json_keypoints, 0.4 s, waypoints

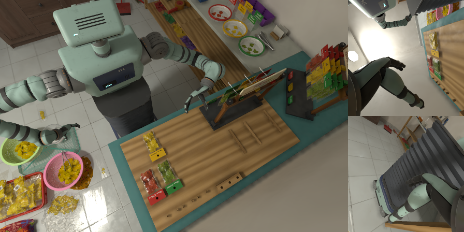R 63 -378 696, 1 0 -100, -50 87 -1, 81, tips 13 -10 103, 18 89 104, 3 90 105. L 429 257 1024, 78 -36 -51, 34 93 -15, 81, tips 13 12 102, 17 -91 103, 3 -91 105. Base. Camera 663 -43 1749, -33 24 -91, 51 86 4
{"right": {"points": [61.9, -378.0, 815.9, 88.3, -422.0, 696.3, 37.9, -335.0, 695.5], "thumb": [12.6, -10.3, 103.3], "index": [17.8, 89.0, 104.3], "middle": [3.4, 89.6, 105.3]}, "left": {"points": [334.6, 300.3, 1085.1, 445.5, 303.4, 1017.1, 411.5, 209.9, 1031.8], "thumb": [12.6, 12.4, 102.2], "index": [17.3, -91.0, 103.4], "middle": [3.3, -91.3, 104.6]}, "base": [0.0, 0.0, 0.000]}

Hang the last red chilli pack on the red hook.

{"right": {"points": [61.6, -378.4, 815.6, 88.1, -422.2, 696.0, 37.7, -335.2, 695.2]}, "left": {"points": [422.9, 170.7, 1085.6, 498.9, 176.8, 980.1, 468.8, 83.1, 1001.0], "thumb": [12.7, 12.5, 102.2], "index": [17.3, -91.1, 103.8], "middle": [3.4, -91.5, 104.6]}, "base": [-0.1, 0.0, 0.000]}
